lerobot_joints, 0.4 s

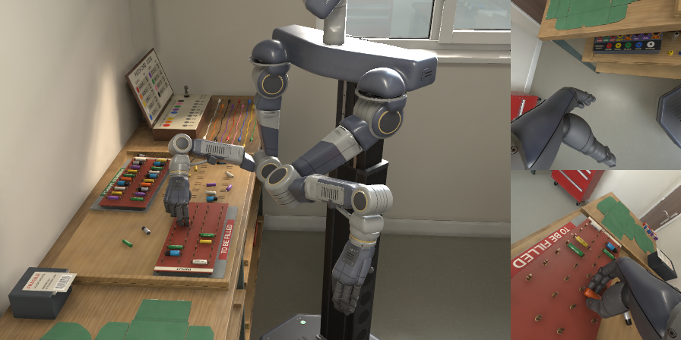R joints 33 6 -5 101 36 -95 -68, 404 -250 51, 0 0 -100, 66 75 0, 12, tips 15 31 125, 24 58 125, 7 57 126, -10 42 59, -22 41 53. L joints -20 55 84 109 -46 -104 -79, 342 380 134, -42 0 -91, -91 0 42, 96, tips 15 12 123, 21 -106 124, 4 -106 125, -13 -107 122, -28 -104 102. Torso joints 682. Base. Camera 1194 1031 965, -58 -68 -44, -76 65 -1
{"right_j1.pos": 32.5, "right_j2.pos": 5.9, "right_j3.pos": -5.5, "right_j4.pos": 101.2, "right_j5.pos": 36.3, "right_j6.pos": -95.3, "right_j7.pos": -68.3, "right_grip.pos": 12, "right_thumb_x.pos": 14.5, "right_thumb_y.pos": 30.8, "right_thumb_z.pos": 125.0, "right_index_x.pos": 24.1, "right_index_y.pos": 58.3, "right_index_z.pos": 125.3, "right_middle_x.pos": 6.9, "right_middle_y.pos": 56.8, "right_middle_z.pos": 125.7, "right_ring_x.pos": -10.3, "right_ring_y.pos": 41.8, "right_ring_z.pos": 58.6, "right_little_x.pos": -21.6, "right_little_y.pos": 40.7, "right_little_z.pos": 53.2, "left_j1.pos": -19.7, "left_j2.pos": 55.2, "left_j3.pos": 83.8, "left_j4.pos": 108.7, "left_j5.pos": -45.7, "left_j6.pos": -103.5, "left_j7.pos": -79.5, "left_grip.pos": 100, "left_thumb_x.pos": 15.0, "left_thumb_y.pos": 12.0, "left_thumb_z.pos": 123.1, "left_index_x.pos": 21.1, "left_index_y.pos": -105.7, "left_index_z.pos": 124.2, "left_middle_x.pos": 4.0, "left_middle_y.pos": -106.2, "left_middle_z.pos": 125.3, "left_ring_x.pos": -12.6, "left_ring_y.pos": -106.9, "left_ring_z.pos": 121.5, "left_little_x.pos": -28.1, "left_little_y.pos": -104.4, "left_little_z.pos": 102.2, "t1.pos": 682.3, "forward.pos": 0.0, "left.pos": 0.0, "turn_left.pos": 0.0}

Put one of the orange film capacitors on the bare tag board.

{"right_j1.pos": 32.6, "right_j2.pos": 5.8, "right_j3.pos": -5.4, "right_j4.pos": 101.3, "right_j5.pos": 36.3, "right_j6.pos": -95.4, "right_j7.pos": -68.3, "right_grip.pos": 22, "right_thumb_x.pos": 14.4, "right_thumb_y.pos": 26.1, "right_thumb_z.pos": 125.2, "right_index_x.pos": 24.0, "right_index_y.pos": 62.8, "right_index_z.pos": 125.2, "right_middle_x.pos": 6.9, "right_middle_y.pos": 61.2, "right_middle_z.pos": 125.9, "right_ring_x.pos": -10.5, "right_ring_y.pos": 42.1, "right_ring_z.pos": 58.4, "right_little_x.pos": -21.2, "right_little_y.pos": 40.7, "right_little_z.pos": 53.0, "left_j1.pos": -19.7, "left_j2.pos": 55.2, "left_j3.pos": 83.8, "left_j4.pos": 108.7, "left_j5.pos": -45.7, "left_j6.pos": -103.5, "left_j7.pos": -79.5, "left_grip.pos": 100, "left_thumb_x.pos": 15.0, "left_thumb_y.pos": 12.0, "left_thumb_z.pos": 123.1, "left_index_x.pos": 21.1, "left_index_y.pos": -105.6, "left_index_z.pos": 124.2, "left_middle_x.pos": 4.0, "left_middle_y.pos": -106.2, "left_middle_z.pos": 125.3, "left_ring_x.pos": -12.6, "left_ring_y.pos": -106.9, "left_ring_z.pos": 121.5, "left_little_x.pos": -28.2, "left_little_y.pos": -104.4, "left_little_z.pos": 102.2, "t1.pos": 682.3, "forward.pos": 0.0, "left.pos": 0.1, "turn_left.pos": 0.0}
